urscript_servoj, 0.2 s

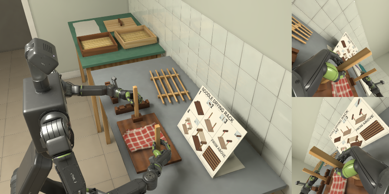R joints 7 44 -17 93 136 -37 -1, 488 -192 156, 4 100 -1, 100 -5 -4, 19, tips 16 28 125, 24 61 126, 6 63 126, -10 42 58, -21 41 53. L joints 10 44 -20 90 139 -39 -6, 489 180 153, -1 -100 -1, -100 1 0, 19, tips 16 -28 124, 24 -62 125, 7 -62 125, -10 -42 59, -21 -41 54. Torso joints 444. Base. Camera 133 -1129 1166, 25 77 -59, 94 -33 -3
servoj([0.1201, 0.7749, -0.2881, 1.6192, 2.3675, -0.6411, -0.0196]) # right
rq_move(205) # right
set_thumb([0.016, 0.028, 0.125]) # right
set_index([0.024, 0.061, 0.126]) # right
set_middle([0.006, 0.063, 0.126]) # right
set_ring([-0.010, 0.042, 0.058]) # right
set_little([-0.021, 0.041, 0.053]) # right
servoj([0.1784, 0.7637, -0.3491, 1.5679, 2.4243, -0.6879, -0.1086]) # left
rq_move(206) # left
set_thumb([0.016, -0.028, 0.124]) # left
set_index([0.024, -0.062, 0.125]) # left
set_middle([0.007, -0.062, 0.125]) # left
set_ring([-0.010, -0.042, 0.059]) # left
set_little([-0.021, -0.041, 0.054]) # left
set_torso([0.444])
set_base([0.000, 0.000, 0.0000])

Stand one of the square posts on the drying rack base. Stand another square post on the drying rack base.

servoj([0.1209, 0.7728, -0.2903, 1.6150, 2.3653, -0.6424, -0.0212]) # right
rq_move(246) # right
set_thumb([0.016, 0.035, 0.123]) # right
set_index([0.023, 0.056, 0.124]) # right
set_middle([0.006, 0.062, 0.125]) # right
set_ring([-0.010, 0.042, 0.057]) # right
servoj([0.1777, 0.7573, -0.3493, 1.5578, 2.4223, -0.6928, -0.1152]) # left
rq_move(247) # left
set_thumb([0.016, -0.034, 0.123]) # left
set_index([0.023, -0.059, 0.124]) # left
set_middle([0.006, -0.059, 0.124]) # left
set_base([0.000, 0.000, -0.0001])
